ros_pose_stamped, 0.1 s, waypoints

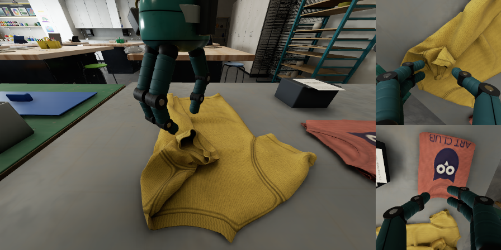R 418 -380 148, -9 -2 -100, -98 -16 9, 30, tips 0 -24 146, 12 24 147, -12 23 146. L 368 10 99, 0 0 -100, 77 -64 0, 48, tips 0 33 146, 12 -32 147, -12 -32 146. Base. Head 0 35. Camera 193 0 198, 82 0 -57, 0 -100 0
right_pose: {position: {x: 0.4178, y: -0.3800, z: 0.1482}, orientation: {x: 0.762, y: -0.647, z: -0.028, w: 0.034}}
right_gripper: {position: 0.0302}
right_thumb: {thumb_x: 0.0000, thumb_y: -0.0238, thumb_z: 0.1459}
right_index: {index_x: 0.0115, index_y: 0.0236, index_z: 0.1466}
right_middle: {middle_x: -0.0115, middle_y: 0.0233, middle_z: 0.1462}
left_pose: {position: {x: 0.3682, y: 0.0096, z: 0.0988}, orientation: {x: -0.905, y: -0.426, z: 0.000, w: 0.001}}
left_gripper: {position: 0.0481}
left_thumb: {thumb_x: 0.0000, thumb_y: 0.0331, thumb_z: 0.1455}
left_index: {index_x: 0.0115, index_y: -0.0322, index_z: 0.1465}
left_middle: {middle_x: -0.0115, middle_y: -0.0320, middle_z: 0.1464}
base: {forward: 0.0000, left: 0.0000, turn_left: 0.000}
head: {pan: 0.001, tilt: 0.611}

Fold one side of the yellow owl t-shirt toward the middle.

right_pose: {position: {x: 0.4186, y: -0.3797, z: 0.1485}, orientation: {x: 0.762, y: -0.647, z: -0.028, w: 0.034}}
right_gripper: {position: 0.0312}
right_index: {index_x: 0.0115, index_y: 0.0237, index_z: 0.1464}
left_pose: {position: {x: 0.3632, y: 0.0046, z: 0.0838}, orientation: {x: -0.941, y: -0.339, z: 0.000, w: 0.001}}
left_gripper: {position: 0.0478}
left_thumb: {thumb_x: 0.0000, thumb_y: 0.0332, thumb_z: 0.1455}
left_index: {index_x: 0.0115, index_y: -0.0323, index_z: 0.1465}
left_middle: {middle_x: -0.0115, middle_y: -0.0322, middle_z: 0.1463}
base: {forward: -0.0003, left: -0.0005, turn_left: 0.000}
head: {pan: 0.010, tilt: 0.616}
